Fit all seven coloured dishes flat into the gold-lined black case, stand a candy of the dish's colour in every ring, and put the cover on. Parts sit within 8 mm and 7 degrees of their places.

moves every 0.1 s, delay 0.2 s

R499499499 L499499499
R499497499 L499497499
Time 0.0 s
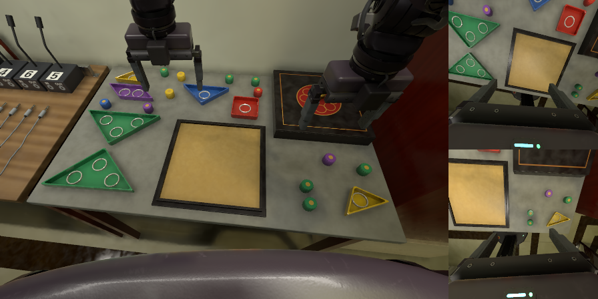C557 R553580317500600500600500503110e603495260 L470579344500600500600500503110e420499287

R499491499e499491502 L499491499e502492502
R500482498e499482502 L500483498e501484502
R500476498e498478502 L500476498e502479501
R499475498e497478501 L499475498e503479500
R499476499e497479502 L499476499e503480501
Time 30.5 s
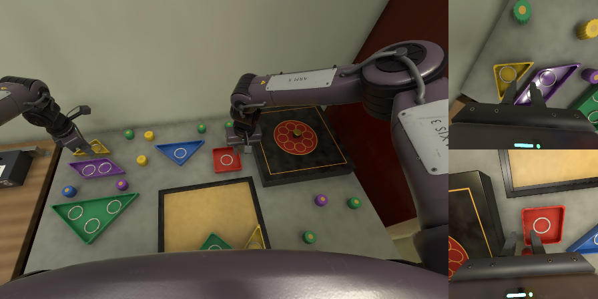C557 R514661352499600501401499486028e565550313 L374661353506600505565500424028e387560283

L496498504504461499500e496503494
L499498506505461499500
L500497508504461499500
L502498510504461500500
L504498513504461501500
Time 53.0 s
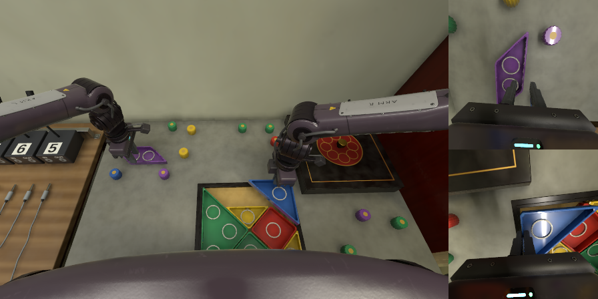C557 R543660323500600500502500400003e599548300 L417662347500600499503499400028e389559287

hold
hold
R501499499
hold
R501500500
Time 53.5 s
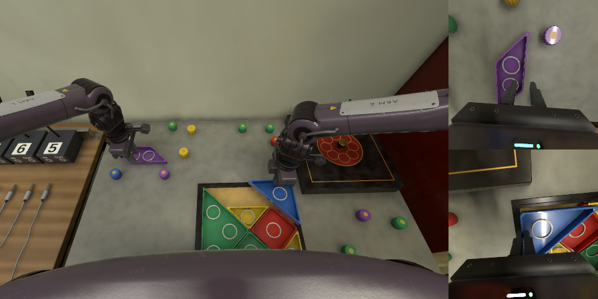C557 R543660323500600499503499400003e599548300 L417662347500600500503500400028e389559286

hold
hold
hold
R500504498500499500500 L501506498
R499510499e498511502 L501514498
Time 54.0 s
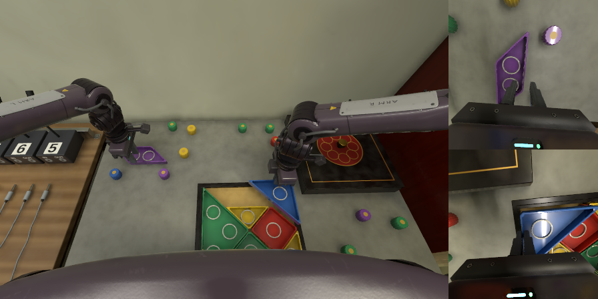C557 R543660323500600499503499400003e599548300 L417662347500600500503500400028e389559286

R500513499e498518501 L500517498e507508506
R501513499 L500514499
R501512499500500500500 L501511499
R500510499 L500510498
R500506499 L500506499
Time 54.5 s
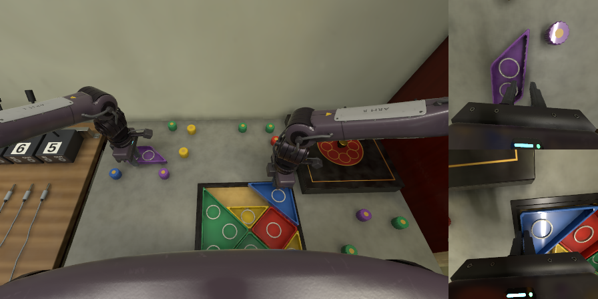C557 R543666323500600499503500400003e599553300 L417669347500600500503500400028e391561288

R500504498 L500504499
hold
hold
L501499499
hold
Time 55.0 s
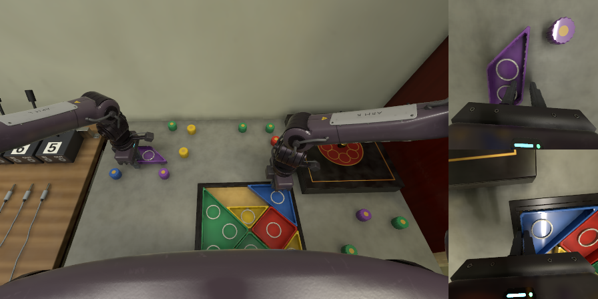C557 R543669323500600500504500400003e598555300 L417672347500600500503500400028e392563288

R500499499500500500540 L501499499500500500472
R500499499500500500540
R500499499500500500540 L500499499
R501499499500500500540
R501499499500500500540
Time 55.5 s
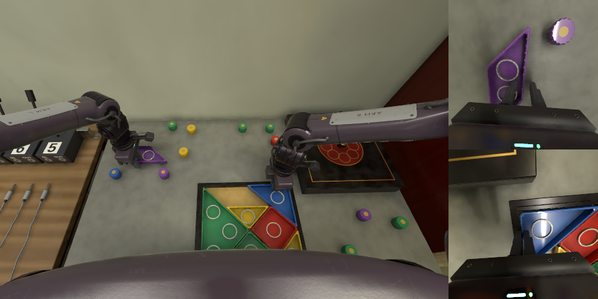C557 R543669323500600500504500400003e598555301 L417672347500600500503500400028e392563288

R500500499500500500536
R500500499
hold
hold
hold
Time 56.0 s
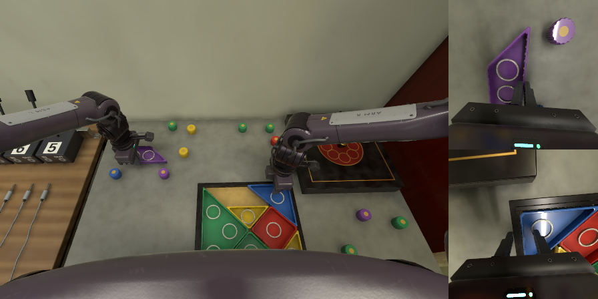C557 R543669323500600500504500400043e598555301 L417672347500600500503500400004e392563288

R501497499 L500497499
R501488499 L500488499
R501480499500501500500 L501477499
R503481501500507500500 L501472499
R507486505500514499500 L501473498500501500500
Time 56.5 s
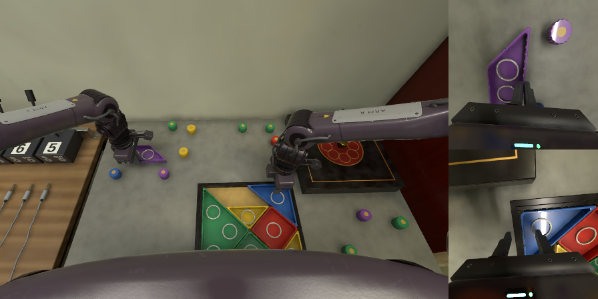C557 R543666323500600500503500400050e599554300 L417669346500600500503500400004e391562288

R511489511500525498500 L507483497500507500500
R514491517500536498500 L515494496500514500500
R516494518499541498500 L527499493500525500500
R516497519499542498500 L538499489501536500500e512495513
R514498519499542498500 L543498487501541500500
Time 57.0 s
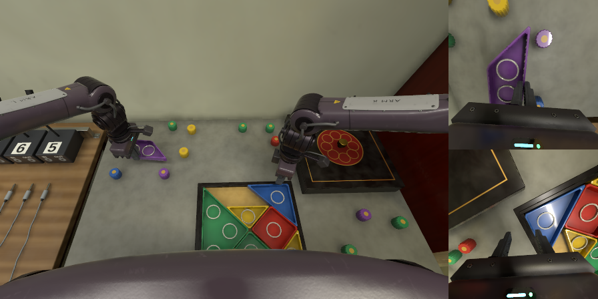C557 R548659330502600499458500409050e602551298 L421660345500600499487499401004e390558287

R512498518498543498500 L544498487500542500500
R510498518498543499500 L543499486500542500500
R509498519498542499500 L543498487500542500500
R508499519498542499500e491506506 L543498488500543499500e525494518
R506499519498543499500e490506506 L543499487500543499500
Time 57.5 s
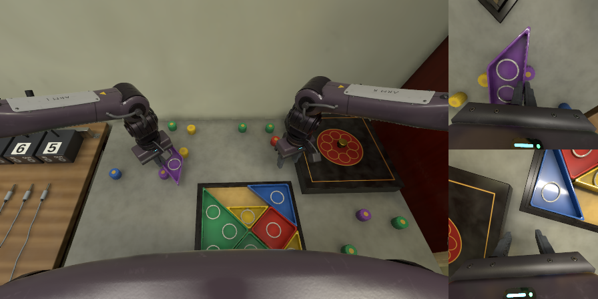C557 R555658341502600493405499469050e600555298 L445660339499600500420499440004e397555294

R504499519498543500500e490509506 L543498487501542499500
R503499519498542501500e490509506 L543498487501542500500
R501499520498542501500 L543498486500543500500
R500499521498542501500 L543498487500543499500
R499499521498543502500 L543499487500542499500
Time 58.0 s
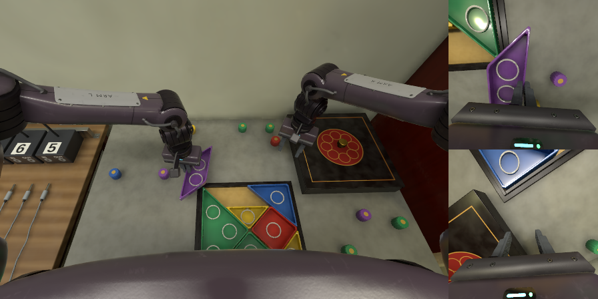C557 R557658352494599489413500549050e596559301 L469660332499600501402499520004e411552303

R497499521499543502500 L543499487500542500500
R496499521499542502500 L543498487500543500500
R495499522500542502500 L542498487500542499500
R494500522500543502500 L538498488500539499500
R493501522500543502500 L534498489500535500500
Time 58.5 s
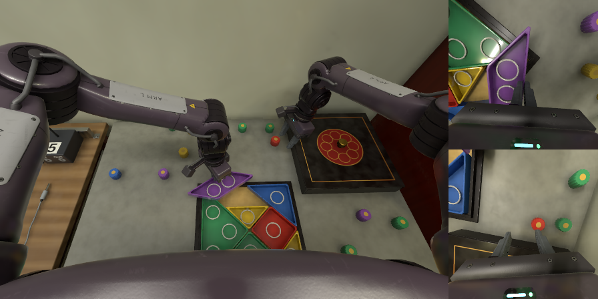C557 R556658365483598496478500597050e592564302 L493660326500600500449499586004e432549309

R491503523501543502500 L524499492500525500500e530494499
R491506523501542502500 L514499495500515499500e519496498
R491505523502542502500e485509506 L506498497500507499500e508500499
R489502523502542501500
R489498522502540501500 L499498499500500500500
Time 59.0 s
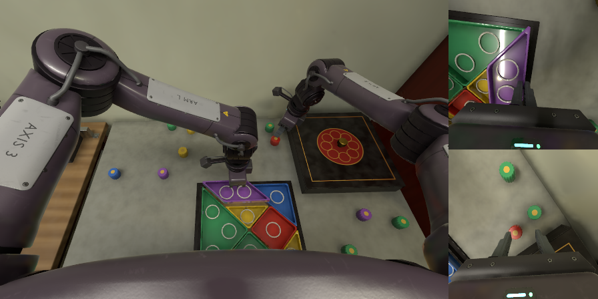C557 R552660377481598510550501587050e588570303 L507659322500600501495499600004e448545310

R490498517502535501500 L498500498
R494496513502525501500
R496498507501515500500
R497498502501507500500
R498498499
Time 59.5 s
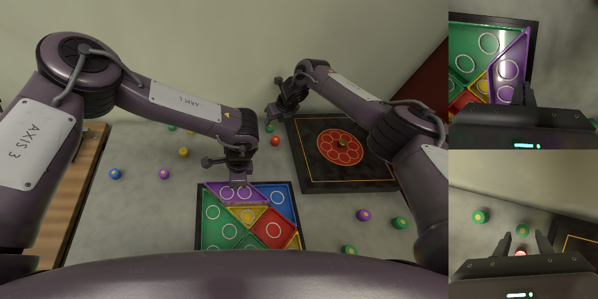C557 R548661389491597523593501536050e580574305 L508660322500600501497499600004e449546309

R500499498500500500500
hold
hold
hold
hold
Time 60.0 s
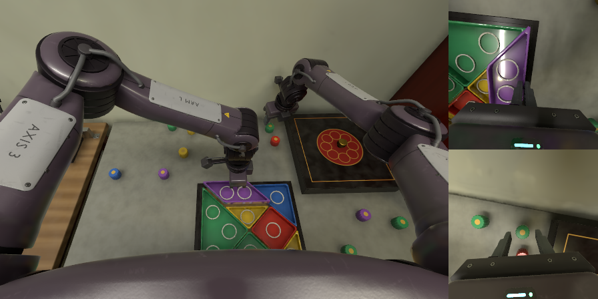C557 R547661390492597524596501529050e579574305 L508660322500600501497499600004e449546309

R498498497
R497497497 L498499499
hold
hold
R499499498
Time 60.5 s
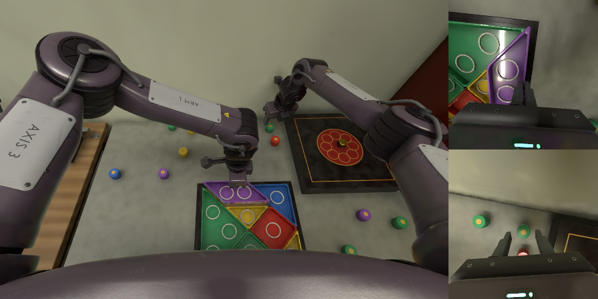C557 R547660389492597524596500530050e579574305 L508660322500600501497499600004e448546309

R499503498 L500504499499500500500
R499508497 L501509499
R499512497 L501512499
R498513498 L500513499
R498511499 L499512499
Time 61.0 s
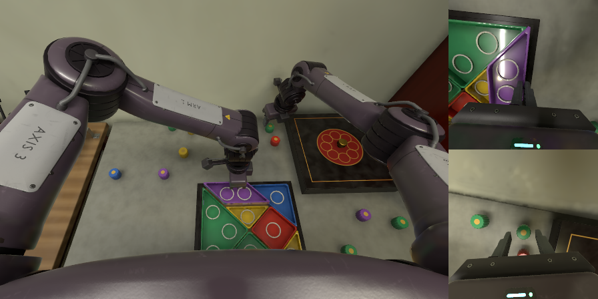C557 R547663389492597524596501529050e578575305 L508663322500600500497500600004e449548309

R499509498 L498509499
R500506497 L499506499
R500503497 L500504499
R500501498
L499499499
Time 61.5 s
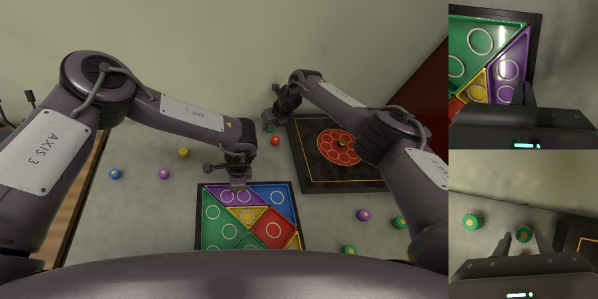C557 R546669389492597524596500530050e575577305 L508669322500600500497500600004e451552309

hold
hold
R499498498501500500482 L499499499500500500540
L499499499500500500540
L499499499500500500540
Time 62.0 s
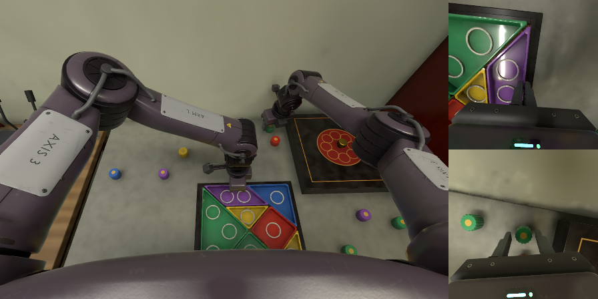C557 R546670389492597524596500530050e575578305 L508669322500600500497500600004e451553309

L499498499500500500540
L499499499500500500531
hold
hold
hold
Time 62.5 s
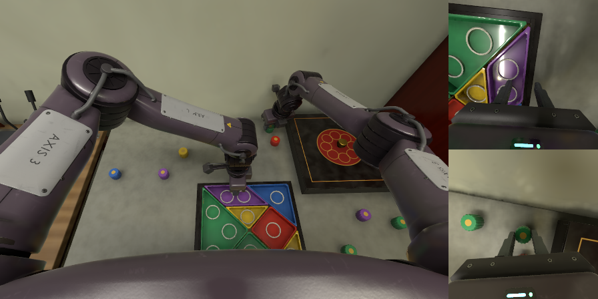C557 R546669389492597525596500530035e575578305 L508669322500600500497500600048e451553309

R499496498 L499493499
R499491498 L499483499
R499490498 L496480499500497500500
L491488500500491501500
R500490498 L483495504500480502500
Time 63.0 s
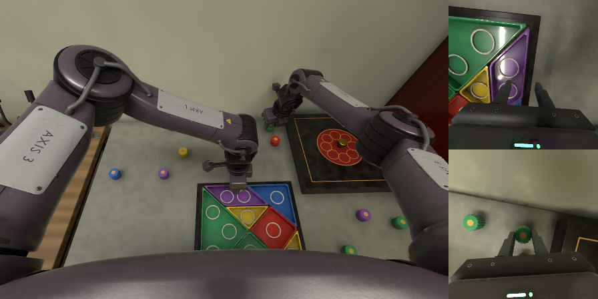C557 R546668389492597525596500530035e576577305 L508666322500600500497500600050e450551309

R499476498499500500500 L474498508499468503500
R497472493499499500500 L469499510498461503500
R493483485500497500500 L467499511498459503500
R489494472500494500500 L468499511498458503500
R482497458500491500500e525504486 L470500512498458503500
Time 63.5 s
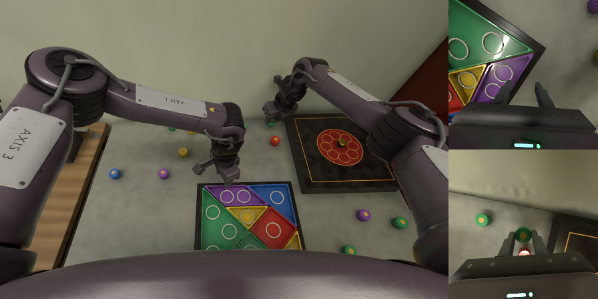C557 R546658388492597524595501531035e580574304 L496663326496600497445500584050e441551310

R478498448500489500500e526504484 L471500513497457502500
R476499444500488500500 L472499514497457501500
R475500443500488500500 L473499516496458501500
R474500443500488500500 L474500517496458500500
R475500443499488500500 L476500518497457500500
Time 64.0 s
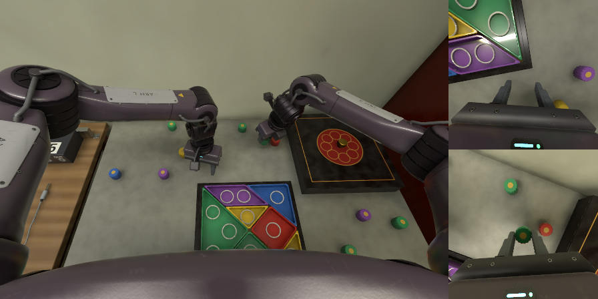C557 R537658366488597523589500546035e595577296 L481662333498599489403500524050e427557308

R476499444499488500500 L477499518497457499500e485507495
R476499444500488500500 L478499519497458498500
R476499444500488500500e502504496 L479499521497458498500
R475500444500488500500e498506499 L480500522497458498500
R476499444500488500500e495508500 L481499525498458497500
